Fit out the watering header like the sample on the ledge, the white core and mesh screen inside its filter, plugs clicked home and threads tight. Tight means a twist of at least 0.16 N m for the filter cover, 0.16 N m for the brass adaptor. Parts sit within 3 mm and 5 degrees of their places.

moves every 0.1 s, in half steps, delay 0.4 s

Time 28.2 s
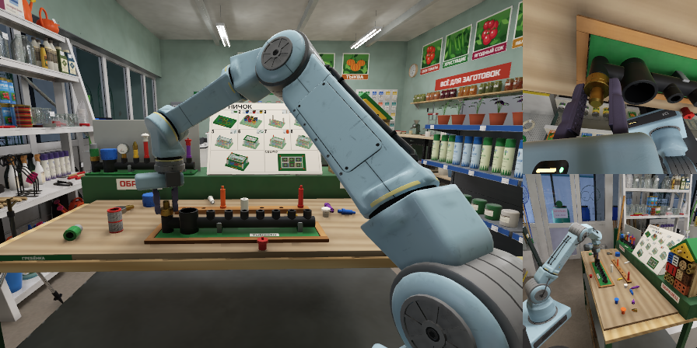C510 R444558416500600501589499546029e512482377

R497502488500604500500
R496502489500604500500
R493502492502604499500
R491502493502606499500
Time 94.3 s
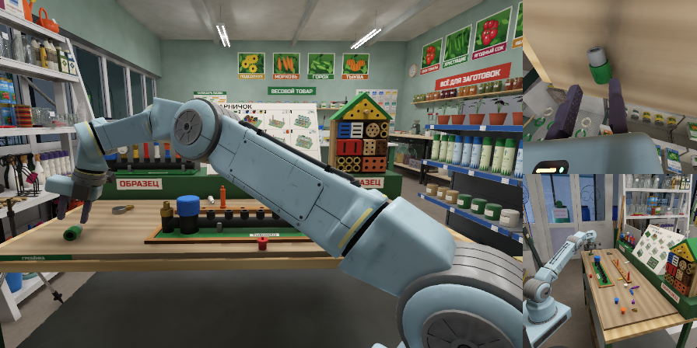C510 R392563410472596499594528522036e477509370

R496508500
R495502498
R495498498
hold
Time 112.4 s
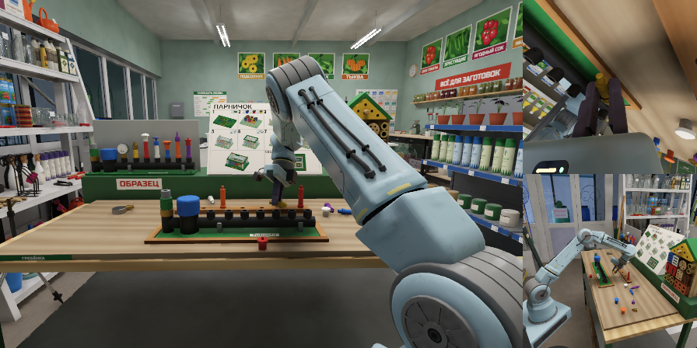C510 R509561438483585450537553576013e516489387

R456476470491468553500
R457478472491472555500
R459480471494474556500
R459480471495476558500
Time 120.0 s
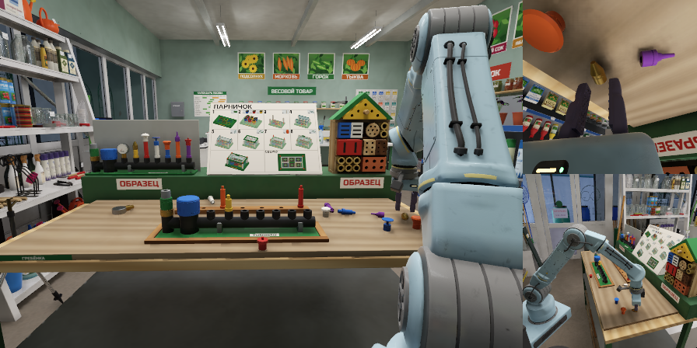C510 R599566443503600508408500538025e575472373

R501512502
R504506499
R506502498
hold
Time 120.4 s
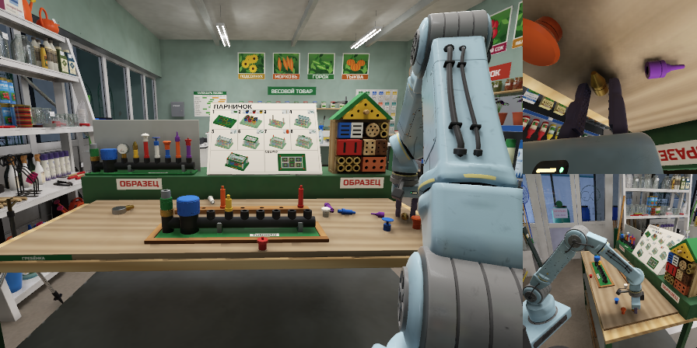C510 R599571443503600509407500537025e576473374

hold
R500500500500500500483
hold
hold
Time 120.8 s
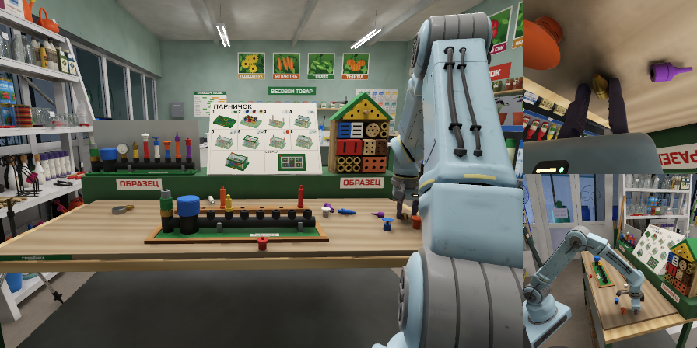C510 R600573443503600509407500537025e577474375

hold
hold
hold
hold
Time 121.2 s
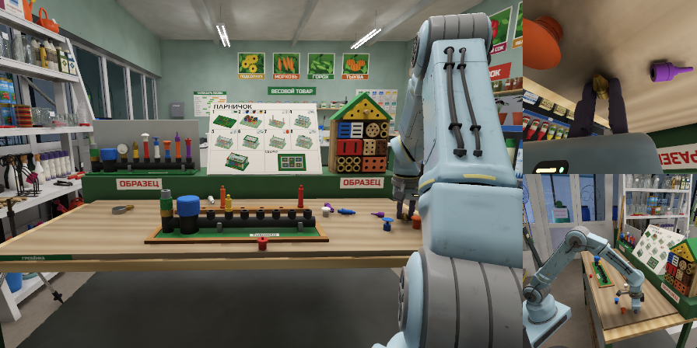C510 R600573443503600509407500537017e577474375

hold
R488482496498500501500
R469464493495500504500
R435458487487504511500
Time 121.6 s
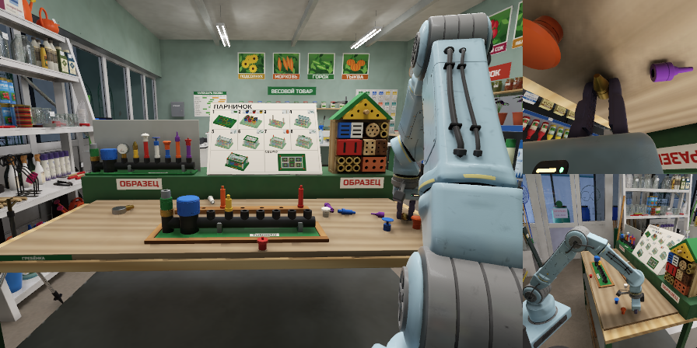C510 R600573443503600509407500537016e577474375

R407462481478508521500
R388462477472508526500
R388464477470508527500
R385468476468510528500e485504510
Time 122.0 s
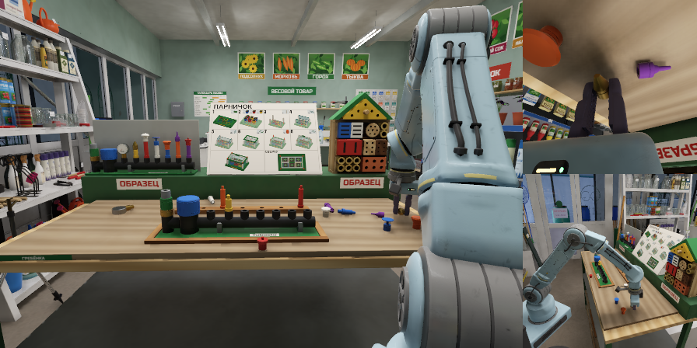C510 R595567442501600506407499537016e575472373

R385470476466510528500e489508515
R390472476464508529500
R385472476463508527500
R387472475463510527500
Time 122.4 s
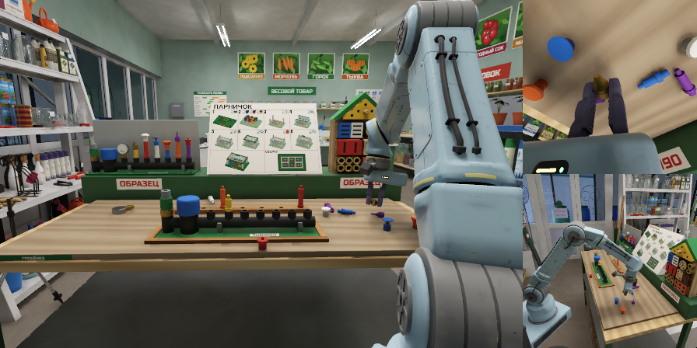C510 R571560436483597485411491544016e569470373

R385470476462510528500
R391472478461508526500
R391474478463506525500
R389474479461506526500
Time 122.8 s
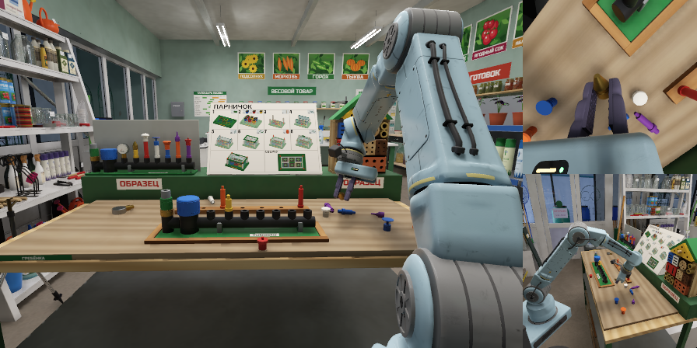C510 R547553430463585463417487554016e565472376

R389476479461506526500
R389478479462506523500
R386478478462504523500
R389482479462504523500
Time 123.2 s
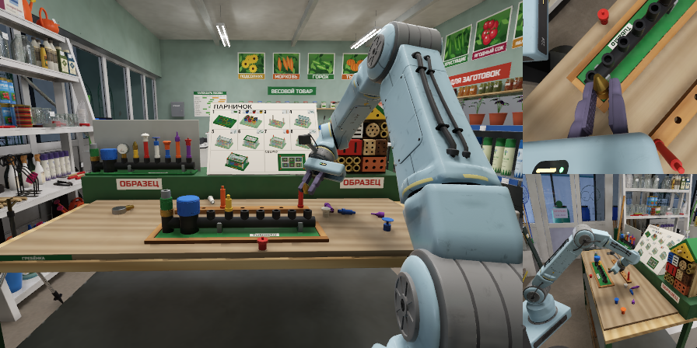C510 R522547425446562444422489562016e561476381

R389488481463504521500e465534531
R400496481471502518500
R417504485477502513500
R447516491486502508500
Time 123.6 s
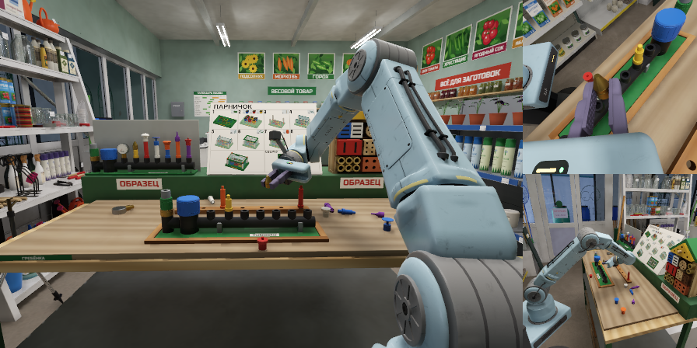C510 R498542420436533431426495567016e554481388

R477522496
R493516498
hold
hold
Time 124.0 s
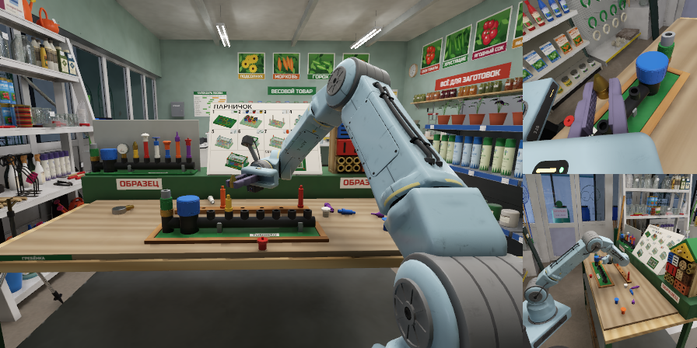C510 R478542416432511427427501568016e546488394

hold
R501500502501500502500
R501504504
R500508504499500503500
R499510503
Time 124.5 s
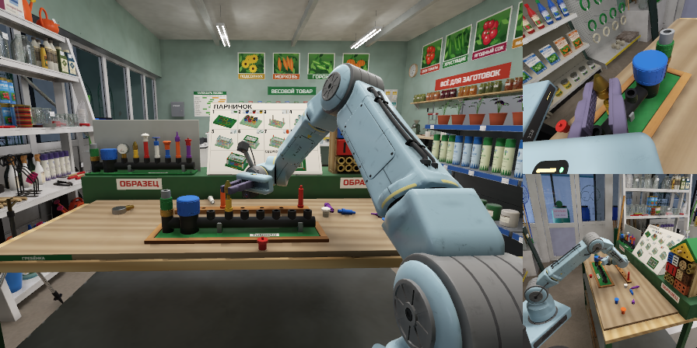C510 R476544415432510428427501569016e544490395

R501512502501500502500
R502512499
R500514500
R501516502
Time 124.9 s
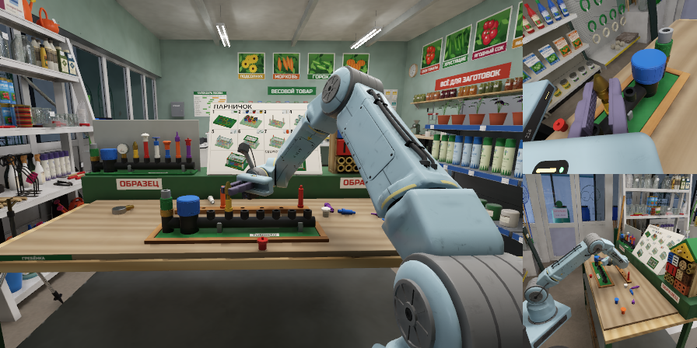C510 R476546416432509428427500569016e544491396

R501516502
R501520502
R501520502
hold
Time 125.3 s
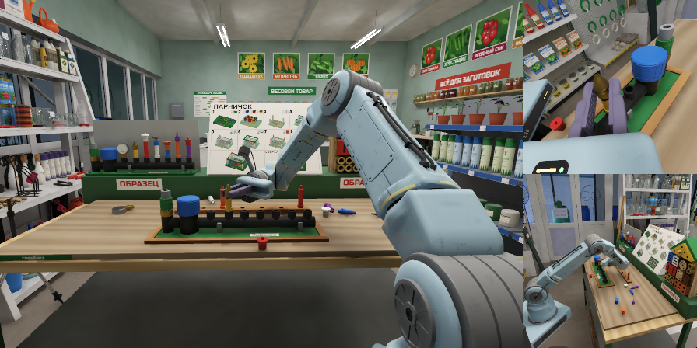C510 R476547416432508428427499569016e544493397

R501510502
R501504502
R501502502
R501500502
hold
